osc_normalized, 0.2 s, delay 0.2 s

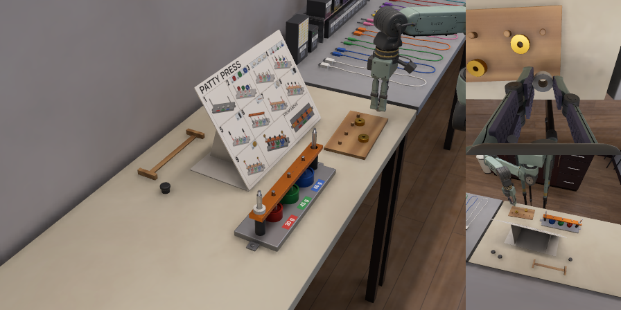R 505 -100 939, 0 0 -100, -1 -100 0, 26. Base. Camera 112 1349 1756, 44 -70 -56, -86 -51 -4

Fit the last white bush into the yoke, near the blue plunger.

[0.060, 0.264, 0.107, 0.000, 0.000, 0.000, 0.62, 0.000, 0.000, 0.000]
